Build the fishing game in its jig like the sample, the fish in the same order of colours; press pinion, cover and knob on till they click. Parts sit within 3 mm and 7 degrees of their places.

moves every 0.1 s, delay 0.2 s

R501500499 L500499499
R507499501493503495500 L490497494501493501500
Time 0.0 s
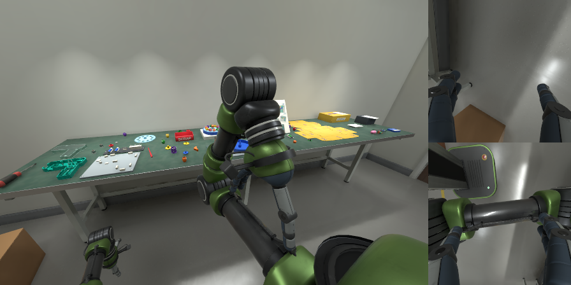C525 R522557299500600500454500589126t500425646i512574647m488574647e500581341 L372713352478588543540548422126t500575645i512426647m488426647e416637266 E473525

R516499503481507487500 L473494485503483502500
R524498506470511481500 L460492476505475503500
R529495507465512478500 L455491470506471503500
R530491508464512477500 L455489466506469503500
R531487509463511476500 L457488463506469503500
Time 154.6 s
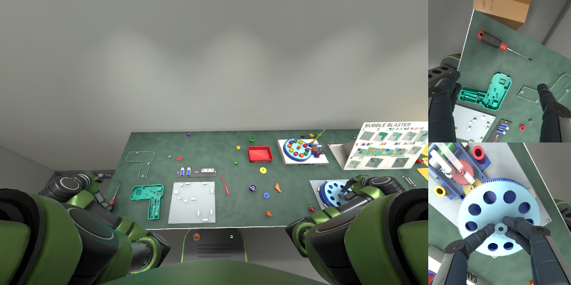C554 R664682303497600495448494415013t500484645i512513647m488515646e581647255 L379657296500600501465499594126t500575645i512426647m488426647e445652242 E500554

hold
hold
R499501499t500504499i500498499m500496498
Rt500501500i500499500m500499500
Rt500499500i500501500m500501500
Rt500498500i500502500m500502500
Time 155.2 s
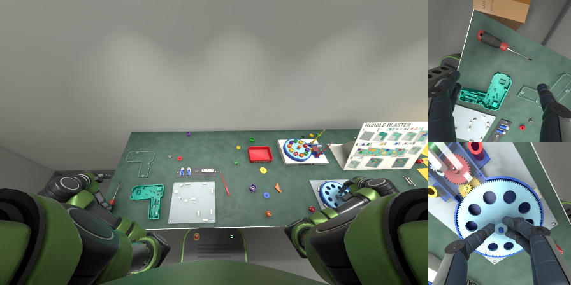C554 R664685303497600495448495415013t500484645i512513647m488515646e581648255 L379657296500600501465499594126t500575645i512426647m488426647e445652242 E500554

Rt500496500i500504500m500503500
Rm500503500
Rm500501500
R500500499t500497501
Rt500497501
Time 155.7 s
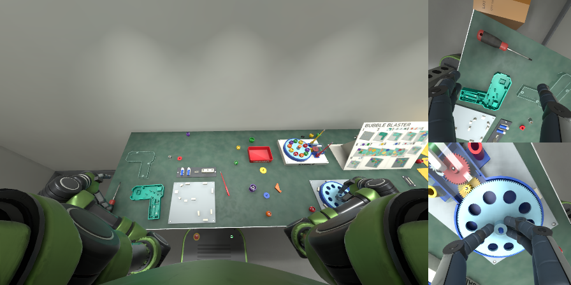C554 R664685303497600495448495415019t500481645i512517647m488518646e581648255 L379657296500600501465499594126t500575645i512426647m488426647e445652242 E500554

Rt500496501
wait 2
R500490499t500491501i500507500m500505500
R501480499t500490501
R504467499500501500500t500495500
R511463497500503500500t500501500
R527470494500505500500
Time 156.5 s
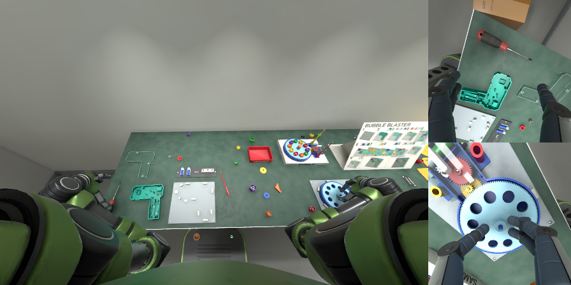C554 R665680303497600495448495415034t500472646i512523647m488523646e582647256 L379657296500600501465499594126t500575645i512426647m488426647e445652242 E500554

R544481491500508500500m500501500
R556494489500510500500t500501500
R562501487501511499500
R563505487501512499500
R562505486501512499500
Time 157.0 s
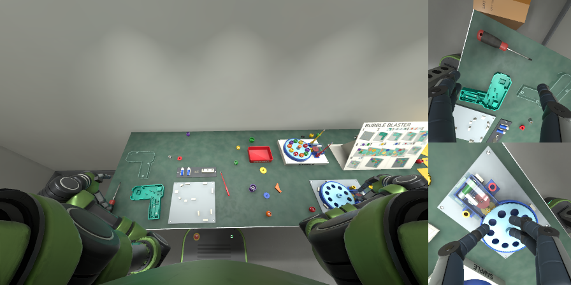C554 R683673300496600496438494422032t500474646i512524647m488524646e597640259 L379657296500600501465499594126t500575645i512426647m488426647e445652242 E500554

R560505487501511499500
R557505488501509498500
R547504490500507498500
R535503492500505498500
R519501495
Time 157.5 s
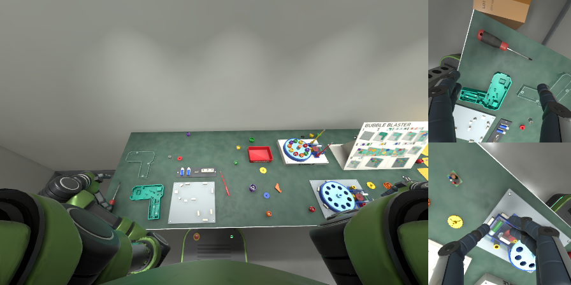C554 R709675295496600497427495432032t500474646i512524647m488524646e616628261 L379657296500600501465499594126t500575645i512426647m488426647e445652242 E500554

hold
hold
hold
hold
hold
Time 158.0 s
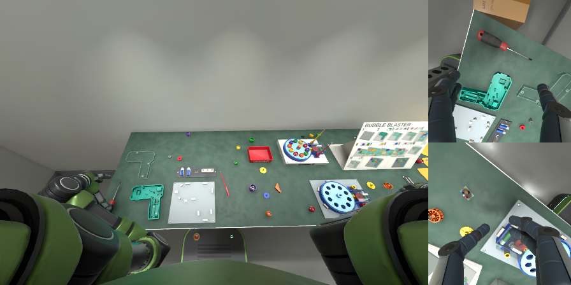C554 R714676294497600497425496434032t500474646i512524647m488524646e619624261 L379657296500600501465499594126t500575645i512426647m488426647e445652242 E500554

R500499499 B501494500
B502483501
B503472501
B503462501
B504453502
B505446502
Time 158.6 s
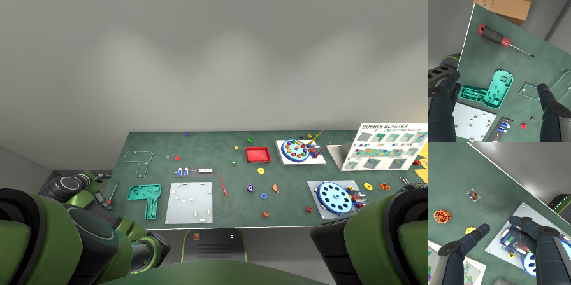C554 R715675294498600497425497434032t500474646i512524647m488524646e624624261 L380658296500600501465499594126t500575645i512426647m488426647e449652242 E500554

B506443502
B506442502
B506443503
B505447502
B505453502
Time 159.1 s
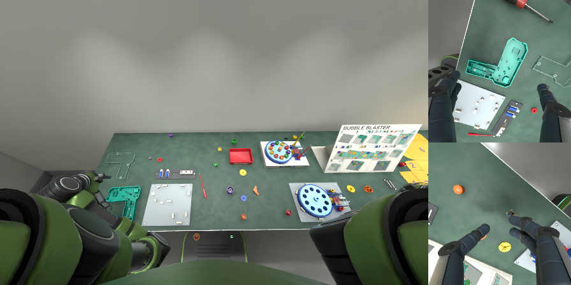C554 R714676294497600497425496434032t500474646i512524647m488524646e622624261 L379657296500600501465499594126t500575645i512426647m488426647e448652242 E500554

B504460501
B503470501
B502481501
hold
hold
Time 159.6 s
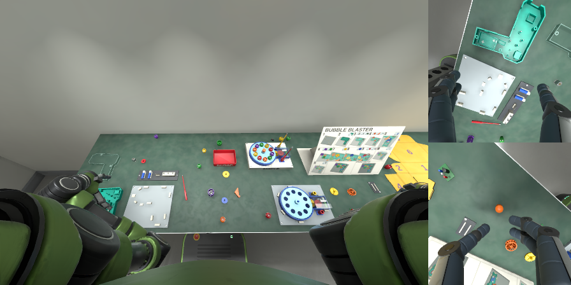C554 R713677294497600497425496434032t500474646i512524647m488524646e618625261 L378657296499600501465499594126t500575645i512426647m488426647e444652242 E500554

hold
hold
hold
hold
hold
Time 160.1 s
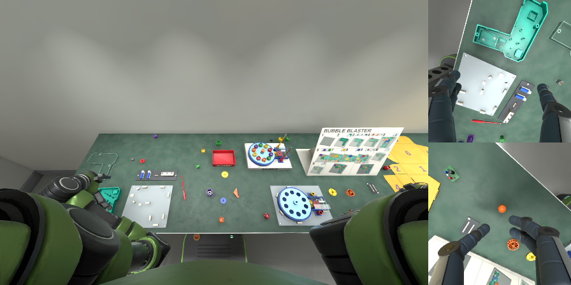C554 R715675294498600497425497434032t500474646i512524647m488524646e620624261 L380657296500600501465499594126t500575645i512426647m488426647e446652242 E500554

hold
hold
hold
hold
hold
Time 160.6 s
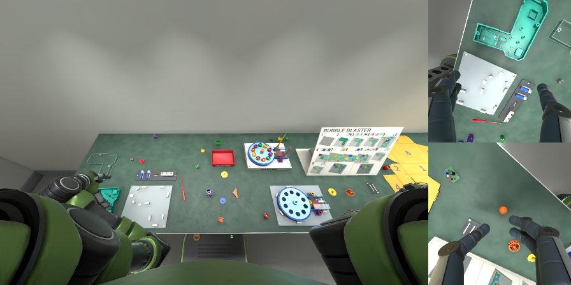C554 R714676294498600497425496434032t500474646i512524647m488524646e619624261 L379657296500600501465499594126t500575645i512426647m488426647e445652242 E500554

hold
R499511494
R499524490500501500500
R498534488
R499534491501502500500
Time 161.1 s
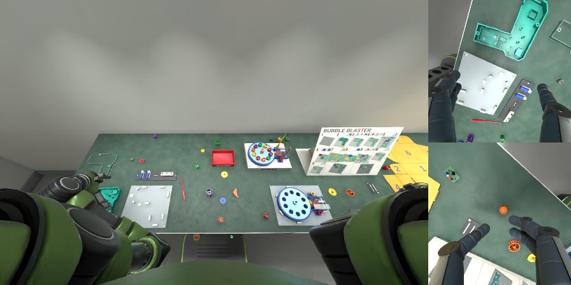C554 R714678293497600497425496434032t500474646i512524647m488524646e619625260 L379657296500600501465499594126t500575645i512426647m488426647e445652242 E500554

R499531494
R499525497
R499516498
hold
hold
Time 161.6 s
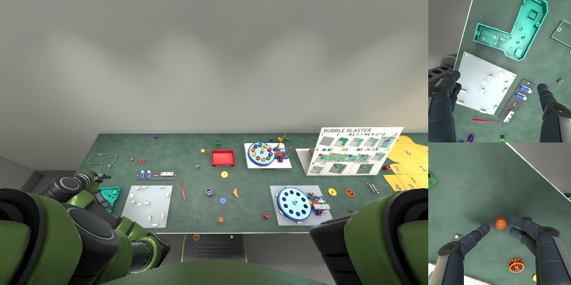C554 R714692290497600498424496435032t500474646i512524647m488524646e619625259 L379657296500600501465499594126t500575645i512426647m488426647e445652242 E500554

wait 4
R499498499
hold
hold
hold
Rt500506500i500494500m500496500
hold
Rt500506500i500494500m500496500
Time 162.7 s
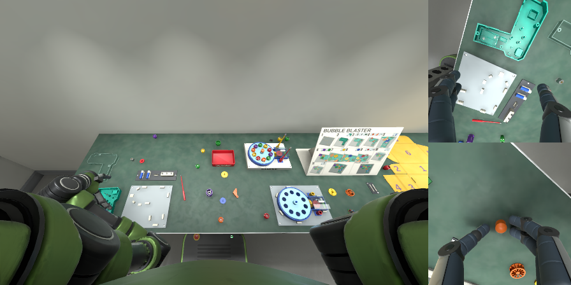C554 R714693290497600498424497435030t500476646i512523647m488523646e619625259 L379657296500600501465499594126t500575645i512426647m488426647e445652242 E500554

Rt500506500i500494500m500496500
Rt500506500i500494500m500496500
Rt500506500i500494500m500496501
Rt500506500i500494500m500496501
Rt500501500i500499500m500495500
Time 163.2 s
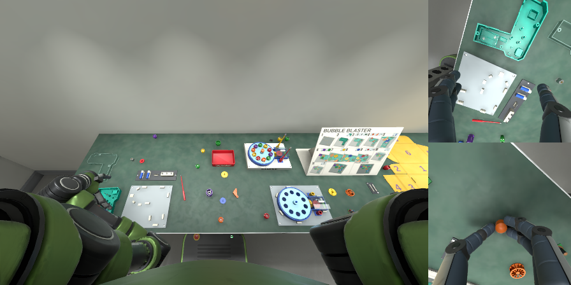C554 R714693290497600498424497435014t500485646i512514647m488517647e619625259 L379657296500600501465499594126t500575645i512426647m488426647e445652242 E500554

Rt500503499i500497499m500497499
Rt500507497i500495498m500496498
Ri500494498m500496498 L499500499
Rt500507497
Rm500495498
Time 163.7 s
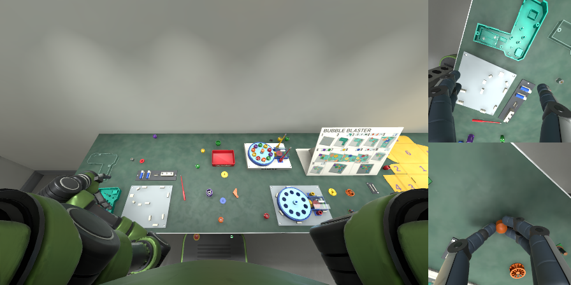C554 R714693290497600498424497435011t500487646i512513647m488516647e619625259 L379657296500600501465499594126t500575645i512426647m488426647e445652242 E500554

Ri500495498
hold
hold
R498487500
R496476500500498500500
R486465500500495500500
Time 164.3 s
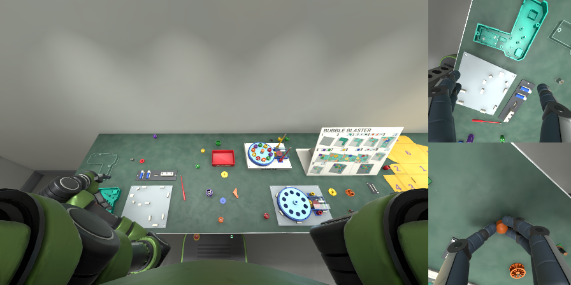C554 R714693290497600498424497435010t500487645i512513647m488516647e619625259 L379657296500600501465499594126t500575645i512426647m488426647e445652242 E500554

R472463500500490500500
R456471501500487500500
R444481502500484500500t500507497i500493497m500494498
R438490502500482501500t500508497m500493498
R436493503500480501500m500493497
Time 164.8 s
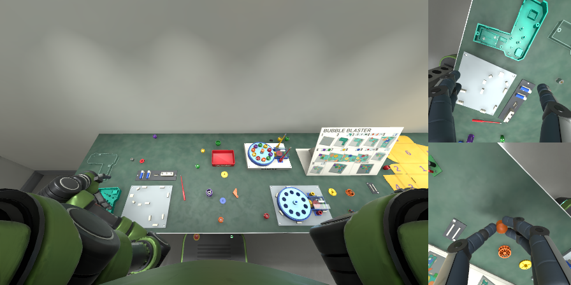C554 R704680291498600498432497427010t500487645i512513647m488516647e608634257 L379657296500600501465499594126t500575645i512426647m488426647e445652242 E500554

R436494503500479501500i500493497
R435494503500478501500
R435494502500477501500
R435494502500477501500
R435495503500477501500
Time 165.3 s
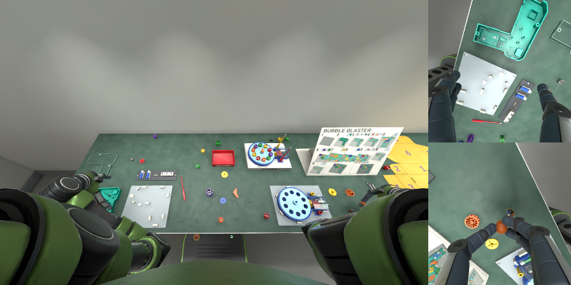C554 R677677292499600497457497410010t500487645i512512647m488516646e588645253 L379657296500600501465499594126t500575645i512426647m488426647e445652242 E500554

R436495503500476501500
R436495503500476501500
R436494503500477501500
R436495502500478501500
R436495502500478501500
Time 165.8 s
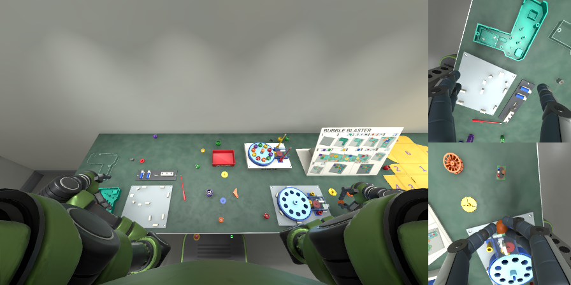C554 R649675293500600496491497400010t500487645i512512647m488516646e570650249 L379657296500600501465499594126t500575645i512426647m488426647e445652242 E500554

R436495502500479501500
R436495503500481501500
R439495503500483501500
R443495502500485501500
R454496502500489501500
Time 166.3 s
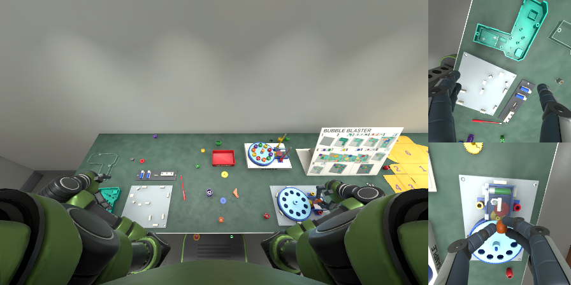C554 R621672294501600496522496403010t500487645i512512647m488516646e553652242 L379657296500600501465499594126t500575645i512426647m488426647e445652242 E500554

R467497501500493501500
R482498500
R492499500
R498500499
hold
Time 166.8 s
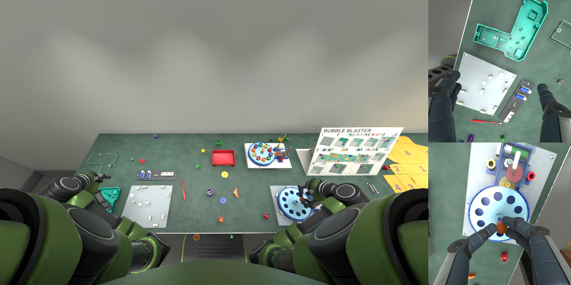C554 R605671295502600496535496406010t500487645i512512647m488516646e546651237 L380657296500600501465499594126t500575645i512426647m488426647e445652242 E500554

hold
hold
hold
R501501499
hold
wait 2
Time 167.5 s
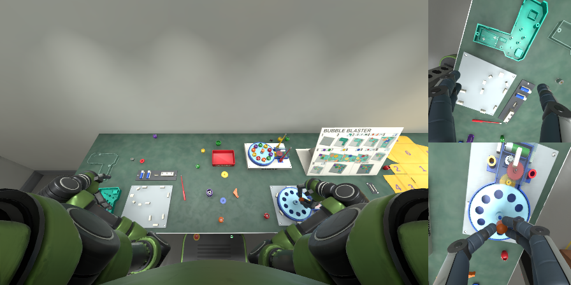C554 R605671295501600496535496406010t500487645i512512647m488516646e546651237 L379657296500600501465499594126t500575645i512426647m488426647e445652242 E500554

R499509500501499500500
R498517500
R498520500
R499517499
R500514499
R500510499
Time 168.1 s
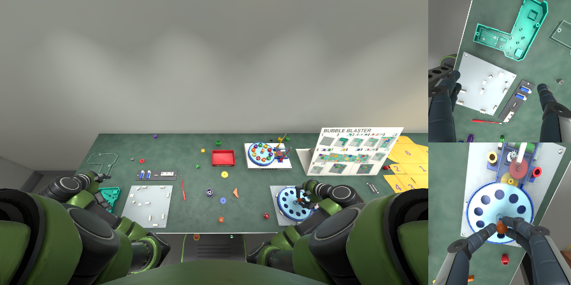C554 R604676295501600497536497407010t500487645i512512647m488516646e543651235 L379657296500600501465499594126t500575645i512426647m488426647e445652242 E500554

R501506500
hold
hold
hold
R500502499t500505498i500495498m500495499
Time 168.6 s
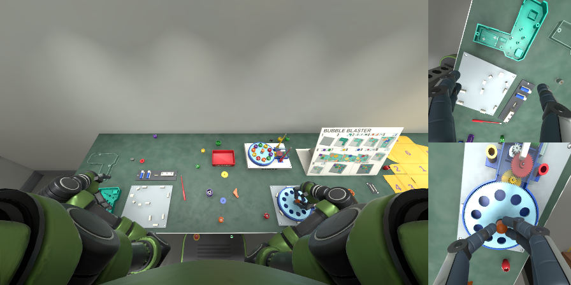C554 R604680295501600497536497407010t500487645i512512647m488516646e542650235 L379657296500600501465499594126t500575645i512426647m488426647e445652242 E500554

R500504499
R500504499
Rt500506498
hold
hold
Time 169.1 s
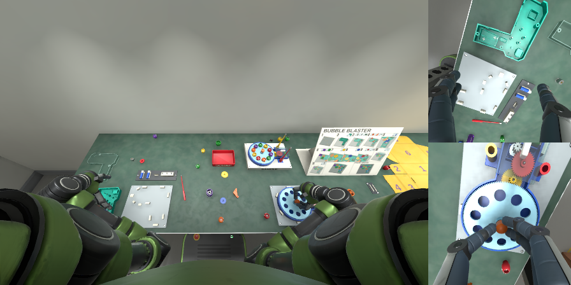C554 R604681295501600497536497407010t500487645i512512647m488516647e542650234 L380657296500600501465499594126t500575645i512426647m488426647e445652242 E500554

Rt500514494i500489496m500489496
Rt500524487i500481491m500480491
Rt500532480i500474486m500474487
Rm500473487
Rt500529482i500478488m500472486
Rt500529482
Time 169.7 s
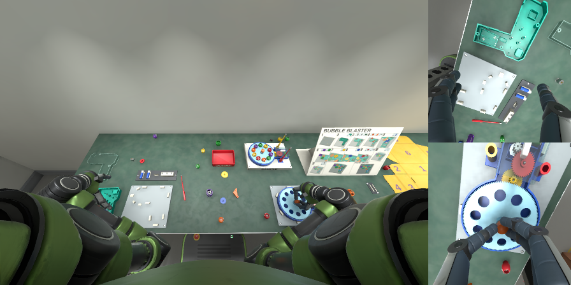C554 R604681295501600497536497407006t500489644i512509645m488516646e542650234 L379657296500600501465499594126t500575645i512426647m488426647e445652242 E500554

Rt500530481i500477488m500471485
Rt500531480m500470484
R500503500t500532479i500476487m500469484
R500505499
R500508499m500469483
R500510499t500535475i500472484m500465480
R500512499t500538471i500469481m500463477
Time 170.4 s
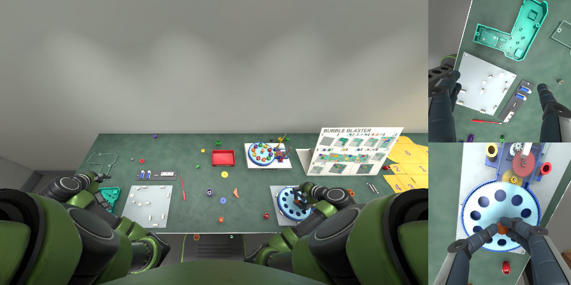C554 R604682295501600497536497407006t500490643i512509645m488516646e542650234 L380657296500600501465499594126t500575645i512426647m488426647e445652242 E500554

R500513499
R500513499t500538470i500468480m500464480
hold
Rt500534474i500489493
Rt500532477i500493496
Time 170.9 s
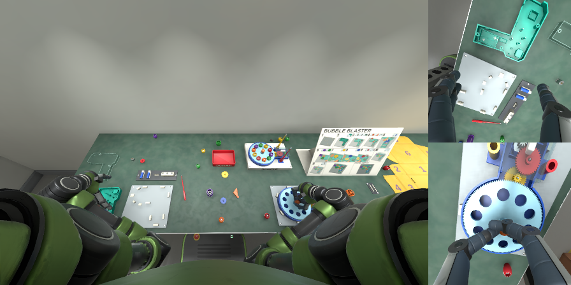C554 R604683295501600497536497407000t500495639i512488634m488518646e542650233 L380658296500600501465499594126t500575645i512426647m488426647e446652242 E500554

R503507496
R503506496
R503501496
R503496496
R503495496
hold
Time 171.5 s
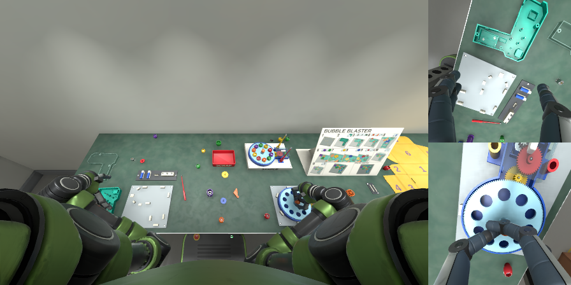C554 R604683295501600496536496407000t500496639i512488635m488519646e542650234 L380657296500600501465499594126t500575645i512426647m488426647e446652242 E500554

hold
R503501497501500500500i500492494m500460478
hold
hold
R503503497
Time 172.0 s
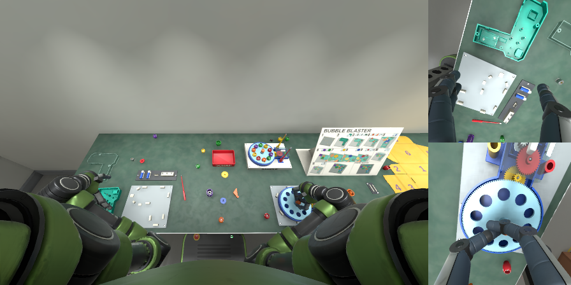C554 R604682295501600497536497407000t500496639i512488635m488519647e542650234 L380657296500600501465499594126t500575645i512426647m488426647e446652242 E500554

R503505497
hold
R503505497
hold
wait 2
Rt500517490i500496497m500478492
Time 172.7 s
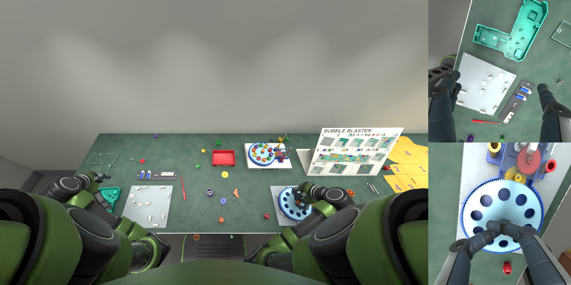C554 R604682295501600497536497407000t500496639i512488635m488519647e542650234 L380657296500600501465499594126t500575645i512426647m488426647e446652242 E500554

Rt500501500i500499500m500499500
Rt500499500i500502500m500501500
Rt500497500i500504501m500502500
Rt500496501i500506501m500502500
Rt500493503i500517506m500503500
Rt500490505i500531510m500503499
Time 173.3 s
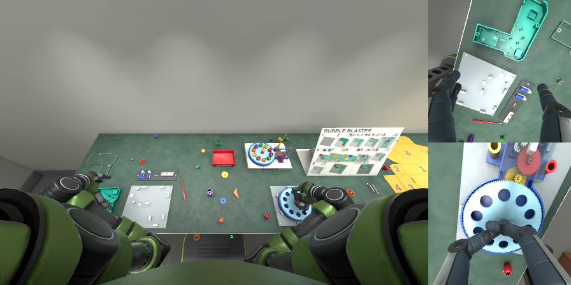C554 R604683295501600497536497407000t500495639i512487634m488523647e542650234 L380657296500600501465499594126t500575645i512426647m488426647e446652242 E500554

Rt500486507i500540513
Rt500484507i500548513
Rt500482508i500554514
Rt500484506i500547511m500499500
Ri500514503m500496500
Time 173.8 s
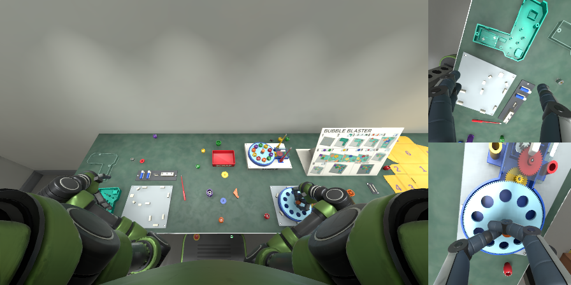C554 R605682295501600497536497407012t500487642i512508641m488526646e542650233 L380657296500600501465499594126t500575645i512426647m488426647e446652242 E500554

R500500500i500489499m500494500
Rt500500501i500482499
hold
Rt500501500i500492499
R500494499i500496499 L501500503500504500500t500491500i500509500m500509500
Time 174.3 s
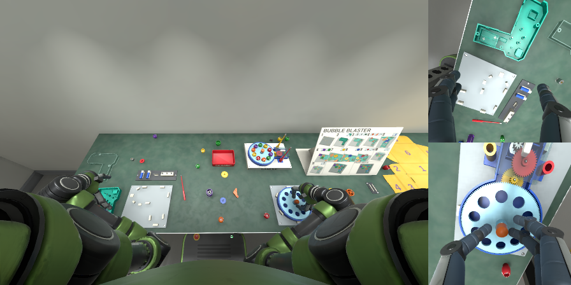C554 R604683295501600497536497407028t500478646i512526647m488521646e541650234 L380657296500600501465499594126t500575645i512426647m488426647e445652242 E500554

R500484499 L502501511500511500500t500488500i500512500m500512500
R502472500500505500500 L503503521500520499500t500489500i500511500m500511500
R505463500501513500500i500499500 L503504529500530499500t500489500i500511500m500511500
R511460501501522500500 L503505534500537499500t500489500i500511500m500511500
R518462503501530501500 L504505535500542499500t500489500i500511500m500511500
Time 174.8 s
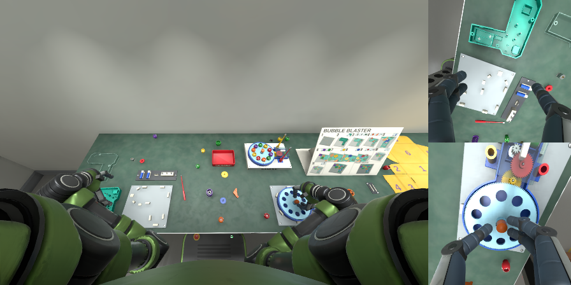C554 R604677295501600497533497406024t500479645i512520646m488520646e543651235 L380658301500600500480500598107t500563646i512438647m488439647e441652245 E500554

R524467504501534501500 L505505534502542500500t500489500i500511500m500511500
R528472505502535500500 L505504533504542501500t500489500i500511500m500511500
R529476505502532499500 L505505533508541504500t500489500i500511500m500511500
R527479504501526499500 L505505534513539507500t500489500i500511500m500511500
R521484503501518500500 L505505534516538510500t500489500i500512500m500512500
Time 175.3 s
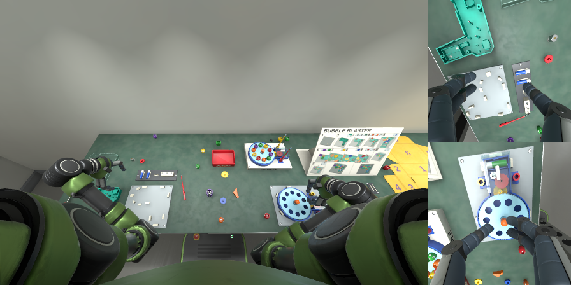C554 R613662297499600499487499401023t500479645i512520646m488520646e551652240 L382660316500600502541498591073t500546646i512456647m488456647e431650254 E500554

L506505534517536513500t500488500i500512500m500512500
R505497500 L506505533516535517500t500494499i500505499m500505499
L505505531515534520500t500478493i500517496m500517496
L505505528512533524500t500494498i500505499m500505499
L505504526510531527500t500481494i500515496m500515496
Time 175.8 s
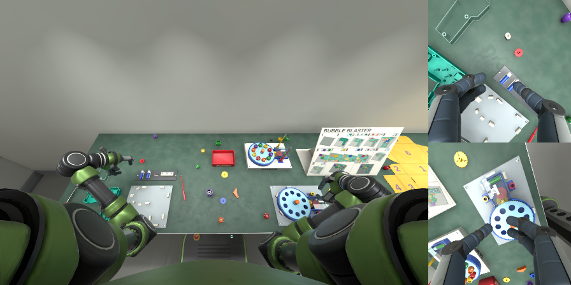C554 R620657298499600501467500406023t500479645i512520646m488520646e556652244 L384663332489596527584495553043t500530645i512470646m488470646e431650255 E500554

L505504523507530529500t500508503i500495502m500495502
L505503520505530531500
L504503518502530531500
L504503516500529531500
L503503515498529531500i500499500m500499500
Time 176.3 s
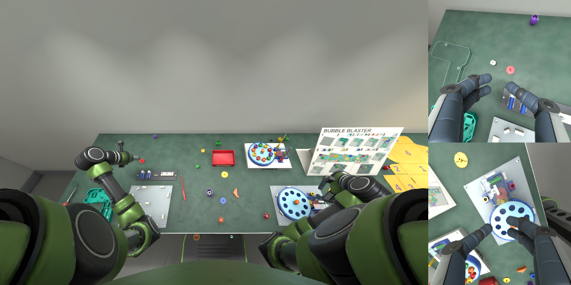C554 R620657298500600500467500405023t500479645i512520646m488520646e556652244 L385665343469582547595530510034t500525645i512475646m488475646e435650255 E500554

L503503513496530531500
L502502513494530530500
L502502513492530529500
L502501513490531528500
L502501513488531527500
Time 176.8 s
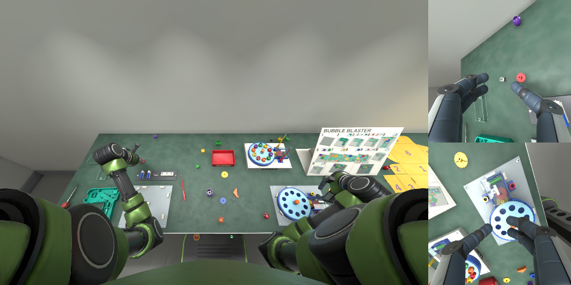C554 R620657298500600500467500405023t500479645i512520646m488520646e556652244 L386666350458568560566568469038t500528645i512473647m488473647e438651254 E500554

L502501513485531525500
L502502513483531524500
L502501514481531522500
L501501515480531521500
L501501516478531519500
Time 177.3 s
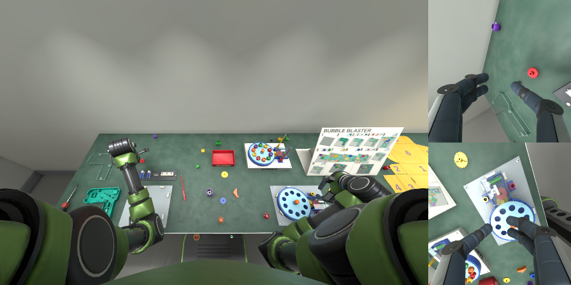C554 R620657298500600500467500405023t500479645i512520646m488520646e556652244 L386667356462565566514574434038t500528645i512473647m488473647e437650260 E500554

L502501517476531517500
L502501520474530514500
L502501522472530512500
L502502525471530508500
L502502527470530505500
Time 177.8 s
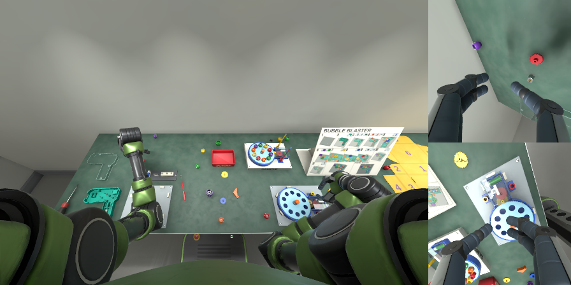C554 R620657298500600500467500405023t500479645i512520646m488520646e556652243 L387668364473579555462544419038t500528645i512473647m488473647e435646273 E500554

L503503531469529500500
L503503534469527495500
L503502535473529494500
L503502534482533496500
L504504533491538498500
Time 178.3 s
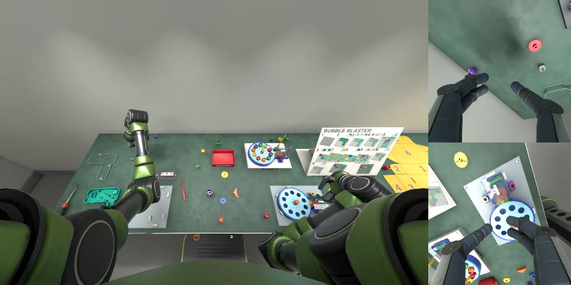C554 R620657298500600500467500405023t500479645i512520646m488520646e556652243 L388670377490597522426508433038t500528645i512473647m488473647e429632298 E500554

L504504532498541500500
L504504533501542500500
L504504534502541500500
L503505532502535500500
L503504526503527500500
